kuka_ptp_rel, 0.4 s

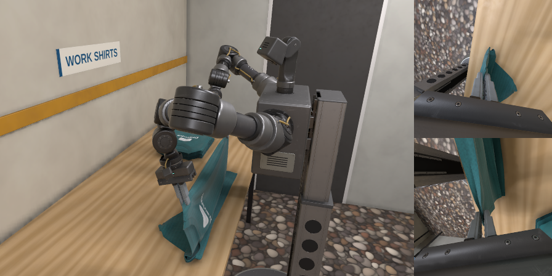R joints 118 34 -110 140 -65 30 -73, 308 -211 209, -31 0 -95, 95 0 -31, 7. L joints 139 59 -139 134 -78 30 64, 306 405 210, -31 0 -95, 95 0 -31, 4. Torso joints 719. Base. Camera 28 1229 749, 23 -91 -35, -97 -26 3

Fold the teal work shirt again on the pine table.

R: PTP_REL {A1 -3.20, A2 -1.21, A3 -1.49, A4 -0.93, A5 -1.28, A6 -8.29, A7 -1.26}
R: GRIP(5.3)
L: PTP_REL {A1 -3.49, A2 0.14, A3 -1.26, A4 -1.25, A5 3.82, A6 -7.23, A7 -0.20}
L: GRIP(0.0)
